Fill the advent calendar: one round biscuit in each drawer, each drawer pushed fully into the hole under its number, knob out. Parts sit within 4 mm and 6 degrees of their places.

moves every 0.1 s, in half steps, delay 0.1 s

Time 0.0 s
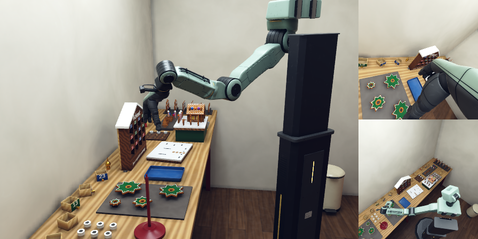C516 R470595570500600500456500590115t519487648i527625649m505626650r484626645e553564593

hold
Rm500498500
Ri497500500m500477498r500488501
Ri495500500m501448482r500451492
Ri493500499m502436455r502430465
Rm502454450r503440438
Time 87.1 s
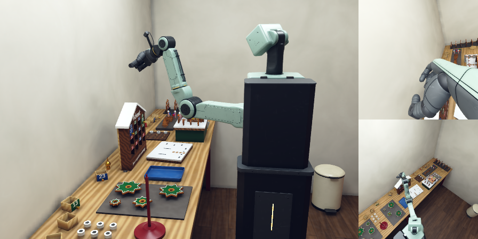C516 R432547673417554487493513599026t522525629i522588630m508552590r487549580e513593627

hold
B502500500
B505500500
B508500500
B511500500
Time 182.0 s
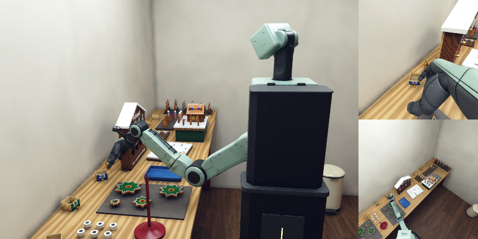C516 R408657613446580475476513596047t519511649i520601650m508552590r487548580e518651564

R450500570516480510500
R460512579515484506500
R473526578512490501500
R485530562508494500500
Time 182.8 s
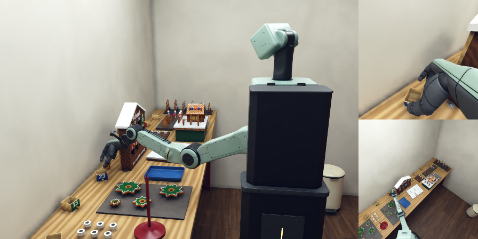C516 R396666634448582476459500591047t519511649i520601650m508552590r487548580e513636576

R501514502
R502506500
hold
R500500500
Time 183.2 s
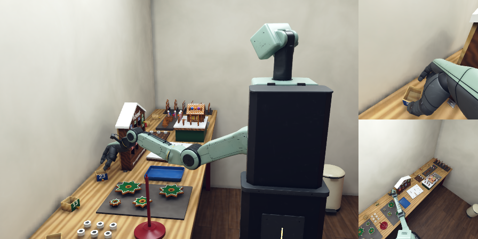C516 R396669635447582477459500591047t519511649i520601650m508552590r487548580e514637576

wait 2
R500504500
R498510500
R496522499
R496534499500502500500
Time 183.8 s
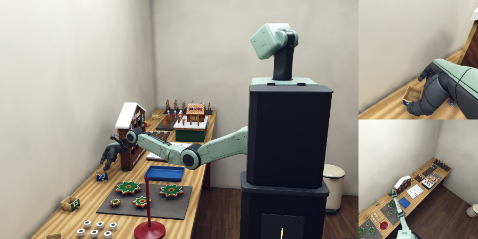C516 R396670635447582477460500591047t519511649i520601650m508552590r487548580e514637576

R496540499
R498540500
R500530500
R502518500
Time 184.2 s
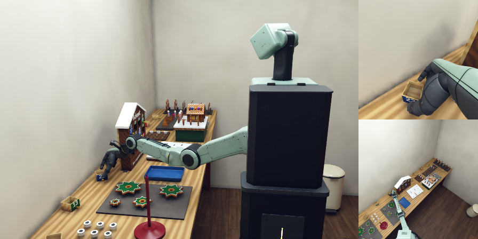C516 R395679635447582477460500592047t519511649i520601650m508552590r487548580e513637576

R502508500
hold
hold
Rt500504500i500497500
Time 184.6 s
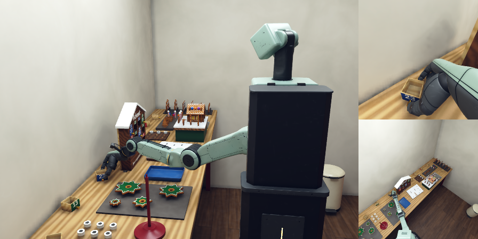C516 R395681635447582477460500592047t519511649i520601650m508552590r487548580e514637576

Rt500507500i500494500
Rt500510500i500491500
Rt500511500i500490500
Rt500502500i500497500
Rt501506499i501493499m500500498r500500498
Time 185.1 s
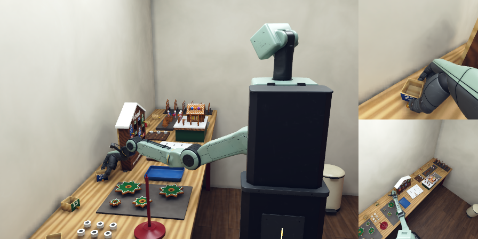C516 R395681635447582477460500592034t519520649i520593650m508552590r487548580e514637576

Rt501512498i501487498m500500496r500500496
Rt501515498i501486498
Rt501516498i502485498m500500496r500500496
Ri502484498m500500496r500500497
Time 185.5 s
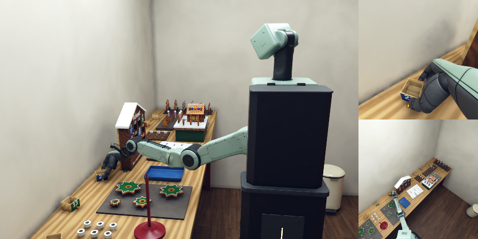C516 R395681635447582477460500592032t520521648i519591650m508553586r487548576e513637576

Rm500500496r500500497
Rm500500496r500501497
hold
R500496498m500500496r500501497
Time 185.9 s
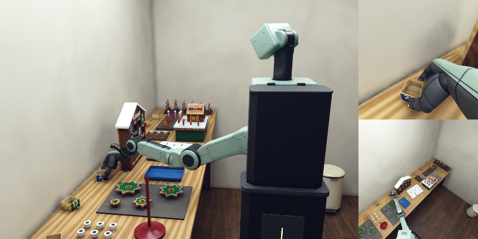C516 R395681635447582477460500592031t519521649i520591650m508553581r487549573e513637576

R500486498
R500472500m500501497r500501497
R500454500
R504448499
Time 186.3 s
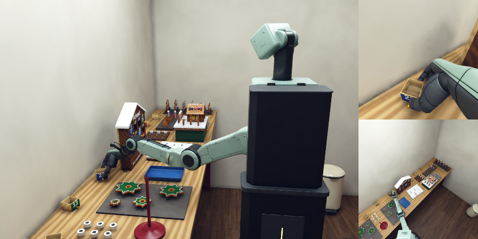C516 R395678635447582477460500592031t519521649i520591650m508553577r487550569e514637576

R514458493500498498500m500501499r500501499
R528470486500496498500
R542474479500492500500
R552476474500490502500
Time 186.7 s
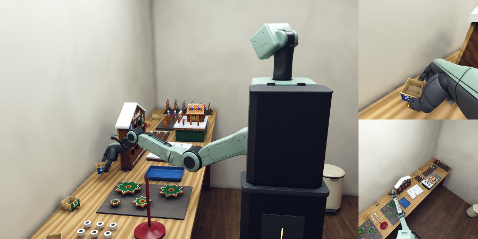C516 R398669633448582477459500591032t519521649i520591650m508554576r487551568e515640575

R561474470498490500500
R568474465498490500500
R577474463498488500500
R587476466498486500500
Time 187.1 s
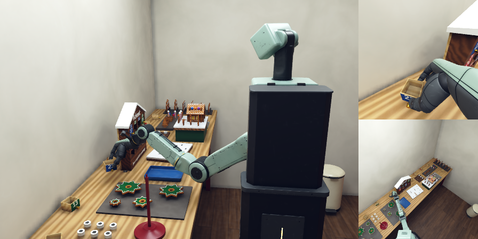C516 R411663626449582474453499588032t519521649i520591650m508554576r487551568e524653572

R594476478498484500500
R598482493498484500500
R600488510499486498500
R599492524499486498500
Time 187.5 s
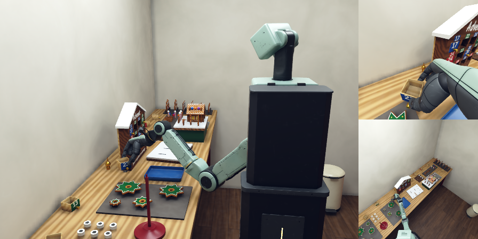C516 R432658621452582469445499583032t519521649i520591650m508554576r487551568e535663571

R598494536498488500500
R596500544498488500500
R592502552498490500500
R589504557498490500500
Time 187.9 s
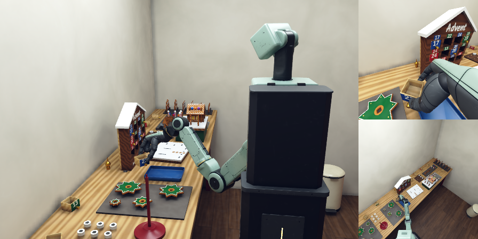C516 R454657628455582465438499578032t519521649i520591650m508554576r487551568e546667577

R586504560500490500500
R583506564500492498500
R583506566500494498500
R580508567500494500500
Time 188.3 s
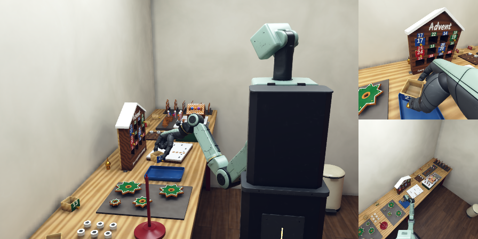C516 R473658641457582462433500574032t519521649i520591650m508554576r487551568e556666584

R578508569498494500500
R578508569498494500500
R578508569500494500500
R578508567502494499500
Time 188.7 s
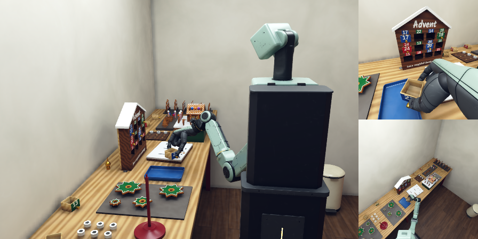C516 R491660656459582459429500570032t519521649i520591650m508554576r487551568e565662593

R578510567500494498500
R578510567500494500500
R576510568500494500500
R571510563500494498500
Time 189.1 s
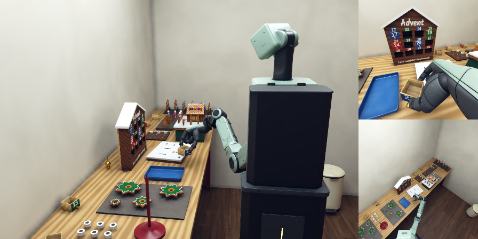C516 R509662671461582457426500567032t519521649i520591650m508554576r487551568e573655603

R563510555502496499500
R544512538
R525516523
R510522509500500498500
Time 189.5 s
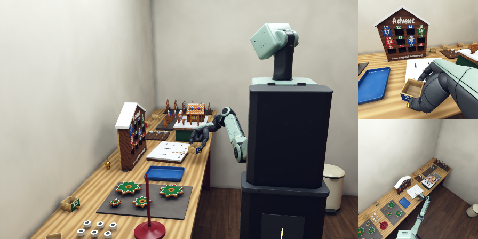C516 R523665683463582456423500564032t519521649i520591650m508554576r487551568e579647611

R502520500
R500512500
hold
hold
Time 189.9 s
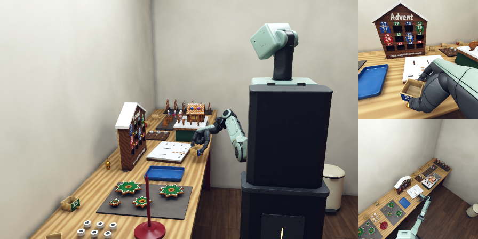C516 R524669684464582456423501564032t519521649i520591650m508554576r487551568e580647611

R498504500
R498514500500498502500
R498526501
R498536501498498501500
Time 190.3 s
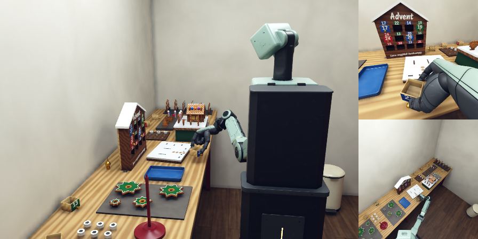C516 R524670684464582455423500563032t519521649i520591650m508554576r487551568e580647611

R498540500
R500538500500500502500
R500530500
R502518500
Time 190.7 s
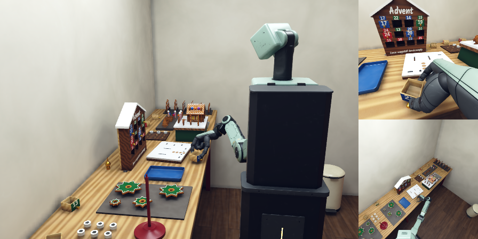C516 R524679684463581454422500563032t519521649i520591650m508554576r487551568e580647610

R500508500
hold
hold
hold
